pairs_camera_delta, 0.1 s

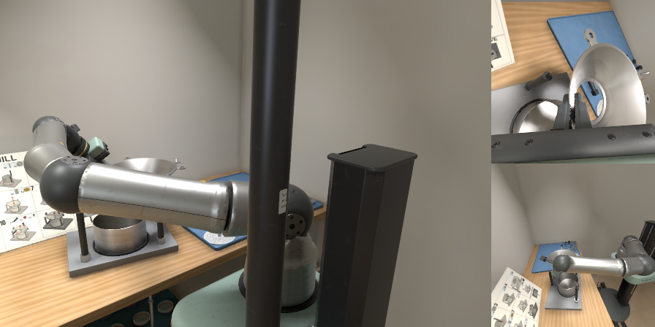R -413 30 1026, 41 51 76, 79 -61 -2, 4. Base. Camera 567, 2 -96 -29

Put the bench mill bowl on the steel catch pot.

position x=-35 y=+16 z=-34 rotation rx=-0.2 ry=+6.1 rz=+0.7 grip=-4 | base forward=+0 left=+0 turn_left=+0.0
